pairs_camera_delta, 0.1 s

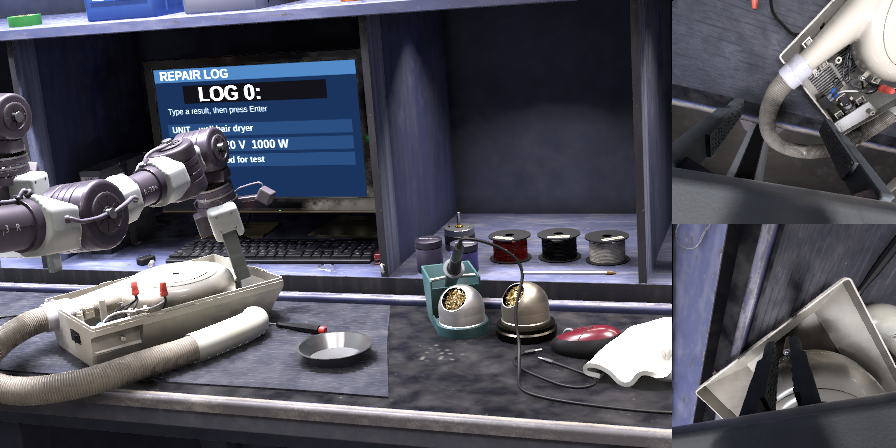R -153 90 1865, 28 91 30, 22 25 -94, 16. L -480 59 1719, 9 97 24, 92 1 -38, 104. Camera 1507, -10 -97 -24

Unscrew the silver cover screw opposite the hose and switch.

R: position x=+0 y=+2 z=-1 rotation rx=+0.9 ry=+11.0 rz=-0.3 grip=-5 | L: position x=-1 y=+0 z=+0 rotation rx=+0.0 ry=+0.0 rz=-0.1
